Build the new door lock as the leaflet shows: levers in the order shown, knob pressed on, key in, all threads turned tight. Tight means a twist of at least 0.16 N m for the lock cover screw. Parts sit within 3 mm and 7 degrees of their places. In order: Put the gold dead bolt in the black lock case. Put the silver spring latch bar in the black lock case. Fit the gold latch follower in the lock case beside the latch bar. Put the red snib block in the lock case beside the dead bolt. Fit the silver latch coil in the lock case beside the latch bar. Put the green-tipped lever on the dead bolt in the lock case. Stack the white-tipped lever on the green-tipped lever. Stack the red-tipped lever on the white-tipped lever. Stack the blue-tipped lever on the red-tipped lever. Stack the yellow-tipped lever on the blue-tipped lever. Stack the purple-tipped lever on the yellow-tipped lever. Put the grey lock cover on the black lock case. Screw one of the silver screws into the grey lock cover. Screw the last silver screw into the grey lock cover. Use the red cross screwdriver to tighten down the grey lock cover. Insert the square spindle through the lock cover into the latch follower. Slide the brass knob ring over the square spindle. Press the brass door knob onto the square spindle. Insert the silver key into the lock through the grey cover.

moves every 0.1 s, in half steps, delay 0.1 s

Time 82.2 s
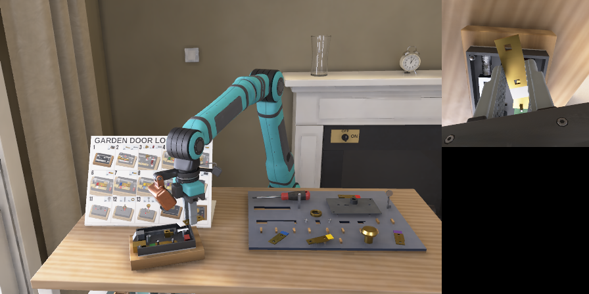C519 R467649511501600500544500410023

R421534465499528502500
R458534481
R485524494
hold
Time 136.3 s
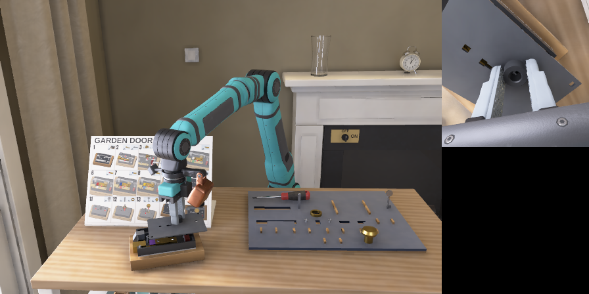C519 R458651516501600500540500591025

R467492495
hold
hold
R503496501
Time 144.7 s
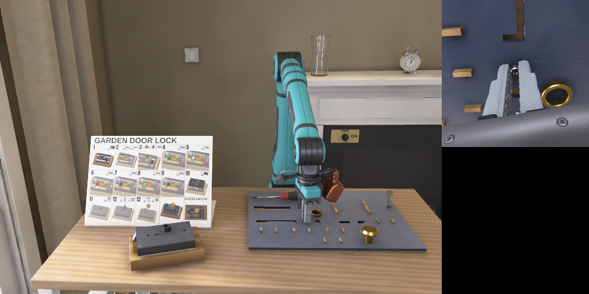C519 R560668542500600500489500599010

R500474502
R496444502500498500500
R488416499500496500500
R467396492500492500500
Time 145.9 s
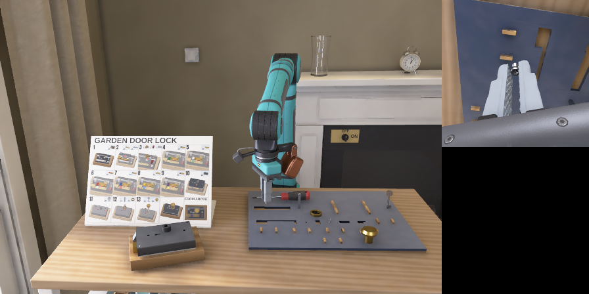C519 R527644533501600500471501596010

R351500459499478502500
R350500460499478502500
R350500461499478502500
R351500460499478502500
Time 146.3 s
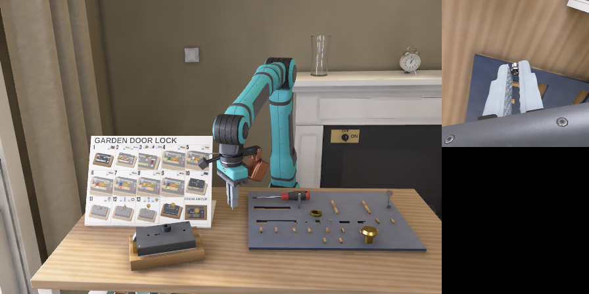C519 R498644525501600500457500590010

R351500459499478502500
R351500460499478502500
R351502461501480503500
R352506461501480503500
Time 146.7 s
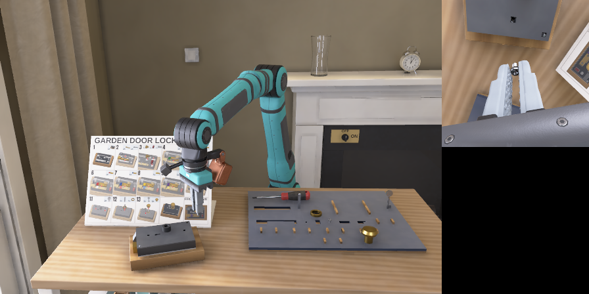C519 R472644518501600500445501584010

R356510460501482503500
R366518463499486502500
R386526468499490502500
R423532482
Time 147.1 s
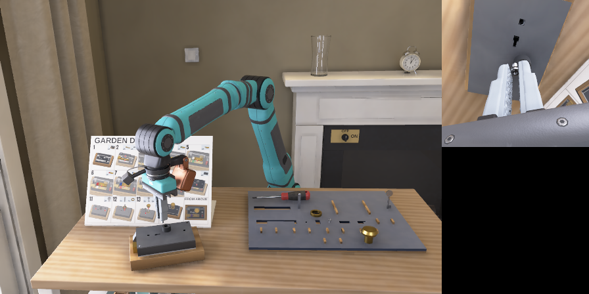C519 R450645511500600500437500578010

R459534490
R486522498
hold
R502500501
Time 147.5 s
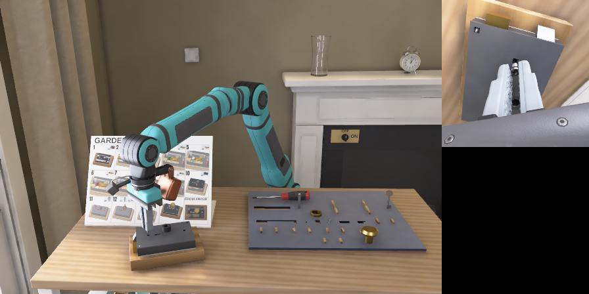C519 R440651509500600500436500577010

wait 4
R504496501
hold
hold
hold
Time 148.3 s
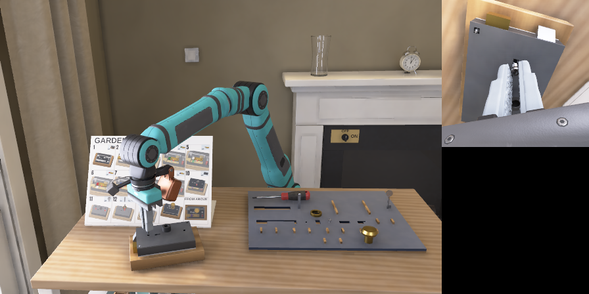C519 R440652509500600500436500577010

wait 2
R500500503
R500502503
R500506503
R502508501
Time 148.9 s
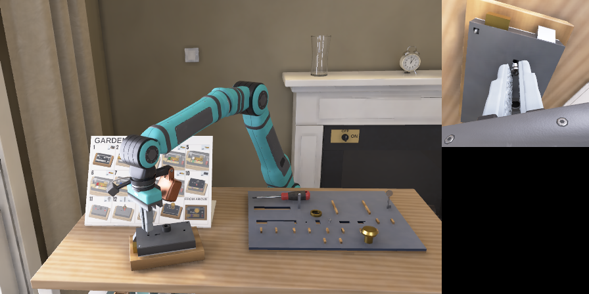C519 R440652509500600500436500577010

R503508503
R503508503
R503508503
R502508501
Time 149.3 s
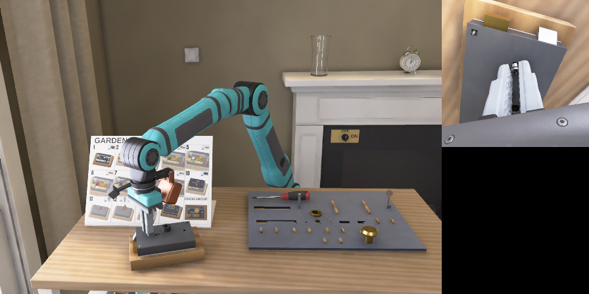C519 R440654509500600500436500577010

R502508501
R502506501
hold
hold
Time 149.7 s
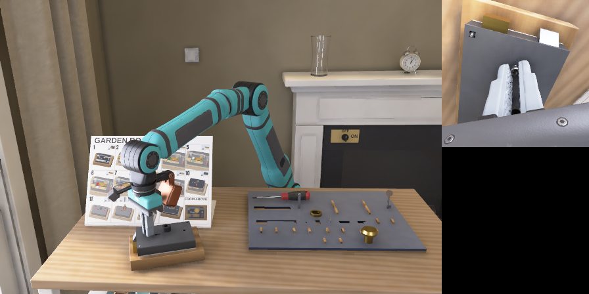C519 R440656509500600500436500577010

hold
R502498501500546500500
R502498501500592500500
R502498501500628500500
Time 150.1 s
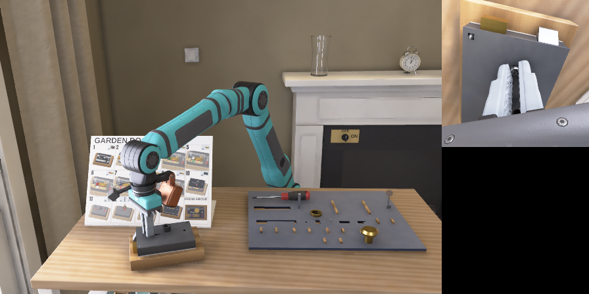C519 R440656509500600500446500584010

R502498501500636500500
R501498502500638500500
R502498502500638500500
R500498502498638500500
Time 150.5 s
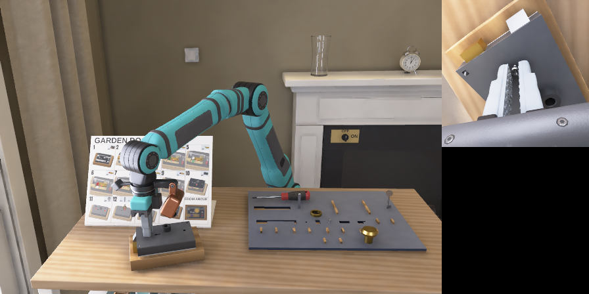C519 R440656509500600500524500597010

R501498502498638501500
R501498502498638501500
R501498501501638501500
R502498501502638501500
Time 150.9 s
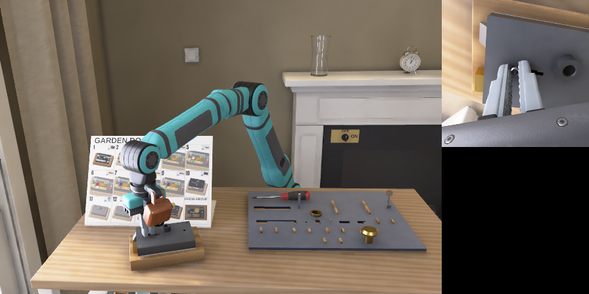C519 R440656509500600500588500548010

R502498501500638500500
R502498502500638502500
R500498502500638502500
R500498502500638502500
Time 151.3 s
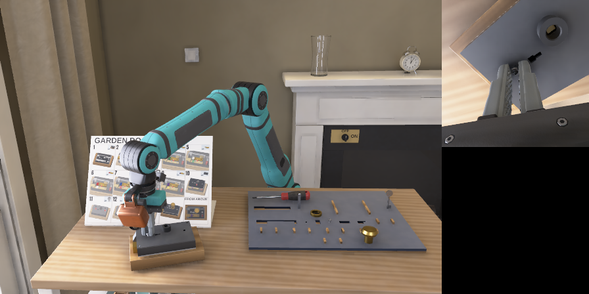C519 R440656509500600500595500468010

R501498502501638502500
R501498502500638503500
R501498501501636501500
R502498501500636500500
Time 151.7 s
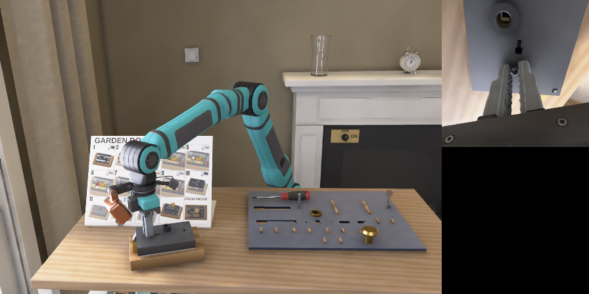C519 R440656509500600500540500408010

R501498503500638500500
R502498502500638502500
R500498502500638502500
R501498502500638500500
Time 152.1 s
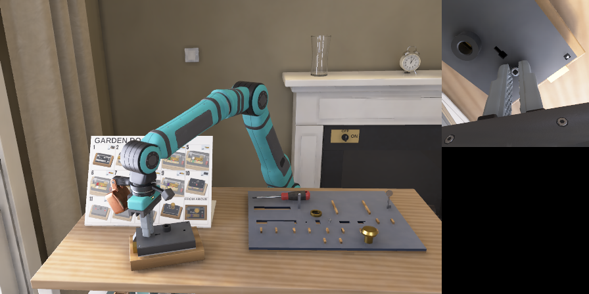C519 R440656509500600500460499408010

R501498502500638500500
R501498502500638500500
R502498501500638500500
R502498501500638500500
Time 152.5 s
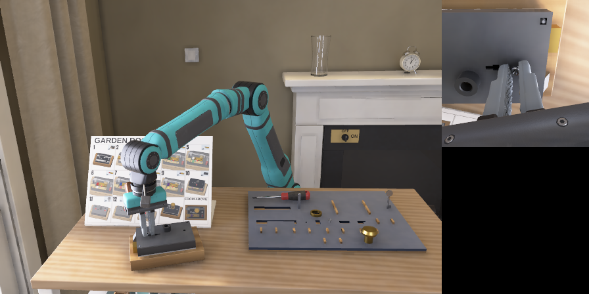C519 R440656509499600500406499467010

R501498502500630498500
R502496502500592498500
R500496502500548500500
hold
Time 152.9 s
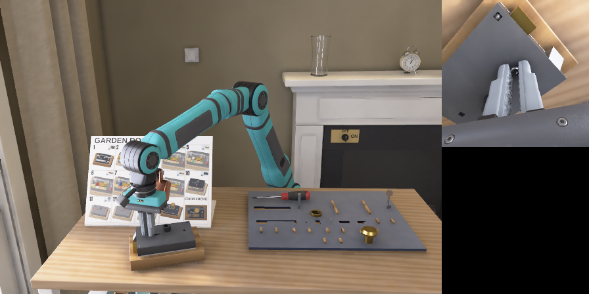C519 R440656509500600500406500535010

hold
hold
R501496502500454500510
R501496502500408500506
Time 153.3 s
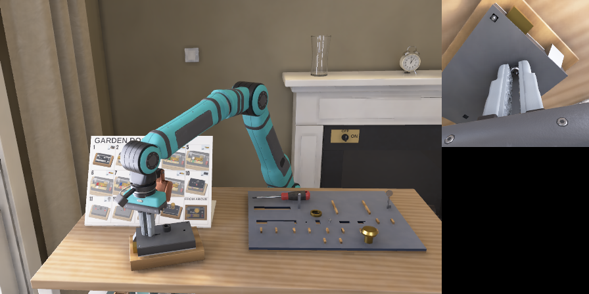C519 R440656509500600500407500537010

R503496501500370500500
R502498502500362500500
R504498502500362500500
R501498502500362500500
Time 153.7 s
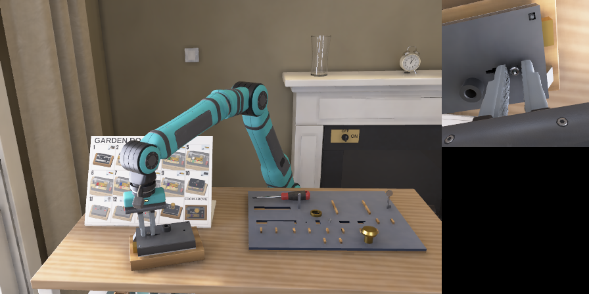C519 R440656509500600500406500466016

R502496501499362502500
R502496501499362502500
R503496500498362501500
R503496501500362500500
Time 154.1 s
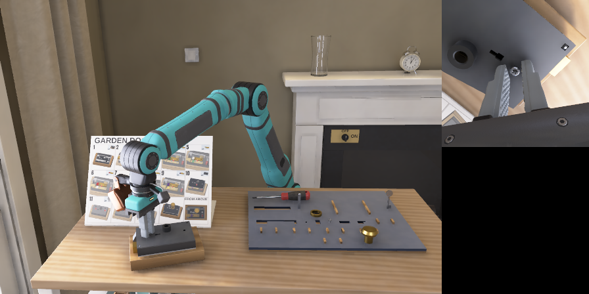C519 R440656509500600500452500412016

R502496501500362500500
R502496502500364500500
R502496502498364500500
R501496503498362499500
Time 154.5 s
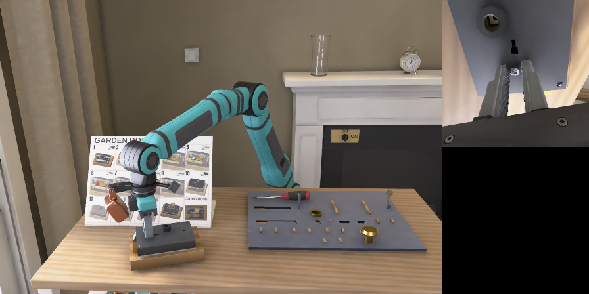C519 R440656509500600500542500409016

R501496503500362500500
R501498501500362500500
R503498500500362500500
R503498501500362500500
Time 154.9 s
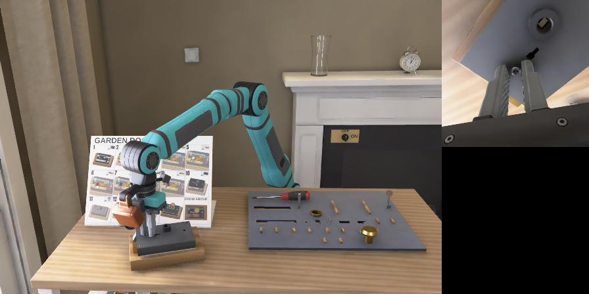C519 R440656509500600500595500469016

R502496502500362500500
R502496502500364500500
R502496502500364500500
R501496503500362500500
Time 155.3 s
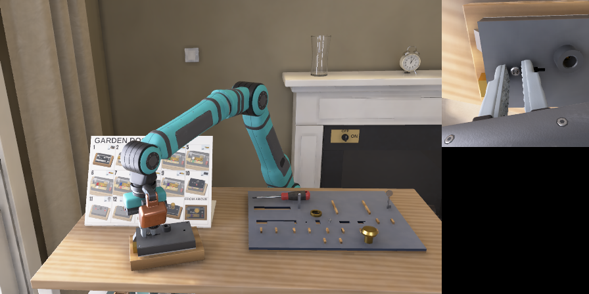C519 R440656509500600500587500549016

R500496503500362500500
R501496501500362500500
R501496502500362500500
R503496501500362500500
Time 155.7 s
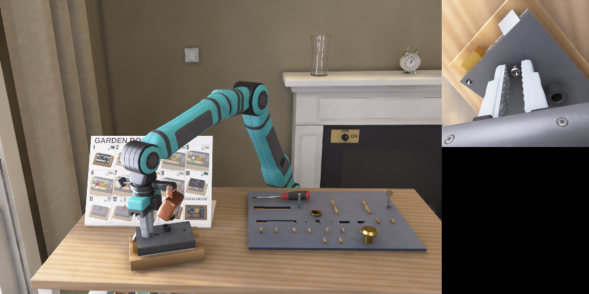C519 R440656509499600500523500597016

R502496502500362500500
R502496502502370500500
R502496501502408501500
hold
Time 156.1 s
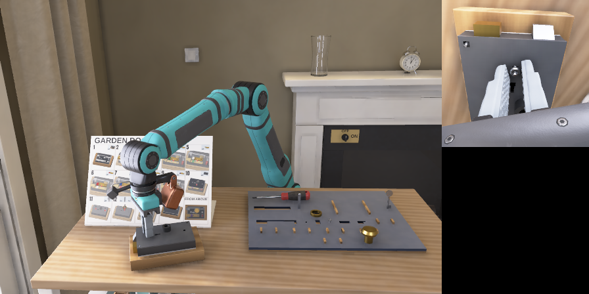C519 R440656509500600500445500584016

hold
R503498503
hold
R503498503500500500484
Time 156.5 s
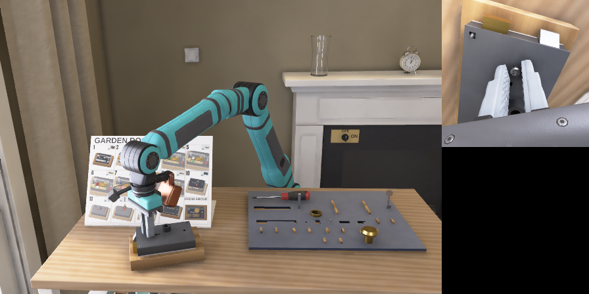C519 R440656509500600500436500577016

R502496501
hold
hold
R502496501500526500500
R502496501500568500500
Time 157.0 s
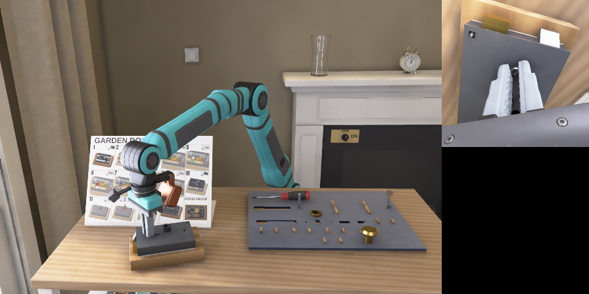C519 R440656509500600500436500577010

R502496501499610502500
R502496501499632502500
R502496501497638501500
R502496502498638500500
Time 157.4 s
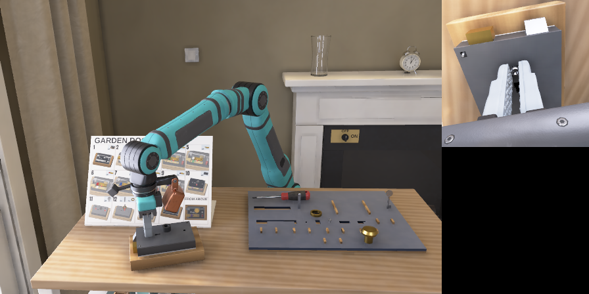C519 R440656509500600500483500599010

R502496502498638500500
R500496502500636500500
R501496502500638500500
R501496502498638501500
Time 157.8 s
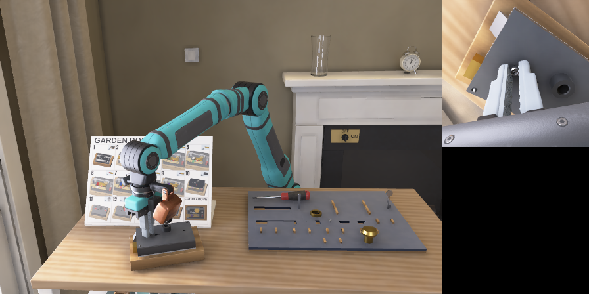C519 R440656509500600500561500579010

R502496501499638502500
R502496501499638502500
R501496502500638500500
R502496502500638502500
